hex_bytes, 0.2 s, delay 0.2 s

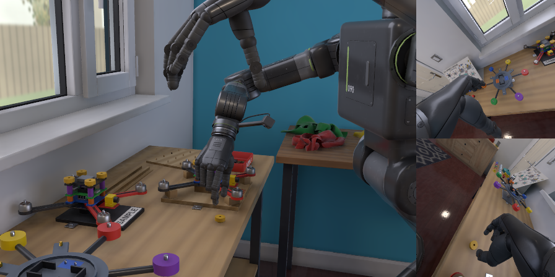R 33 368 965, 0 100 1, -39 1 -92, 23, tips 15 20 124, 15 73 126, 6 43 74, -10 41 66, -22 39 59. L 13 59 594, 0 100 0, 100 0 8, 96, tips 15 12 123, 21 -106 124, 4 -106 125, -13 -107 122, -28 -104 102. Camera 1194, 0 23 97, 100 -2 0

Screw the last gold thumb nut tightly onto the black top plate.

80780482E7FF8017D7C11800800800800800800800800800800800800800800800800800800800800800000800800800800800800800800800800800800800800800
